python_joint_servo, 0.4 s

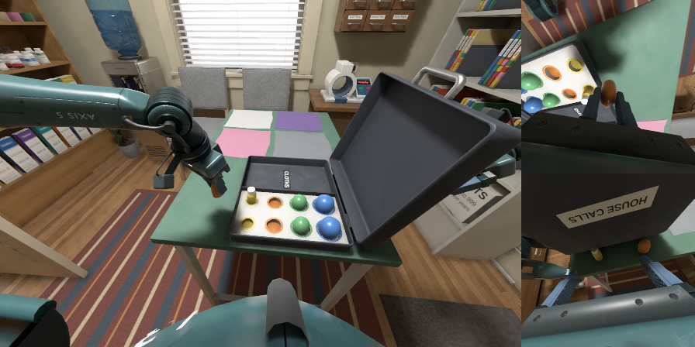R joints 76 68 -67 72 -47 93 -82, 479 -358 138, 1 77 -63, 100 -1 0, 110. L joints 120 47 -113 122 -83 68 -140, 418 148 113, 22 -13 -97, 53 85 1, 26. Torso joints 263. Base. Head 6 40. Camera 114 8 420, 76 7 -65, 10 -100 0
right.servo_j([1.320, 1.191, -1.166, 1.258, -0.827, 1.619, -1.436])
right.gripper.move(0.110)
left.servo_j([2.091, 0.824, -1.972, 2.125, -1.446, 1.193, -2.450])
left.gripper.move(0.026)
torso.move(0.263)
base.move(0.000, 0.000, 0.000)
head.move(0.098, 0.701)

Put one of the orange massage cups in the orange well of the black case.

left.servo_j([2.039, 0.681, -1.926, 2.039, -1.434, 1.167, -2.451])
left.gripper.move(0.029)
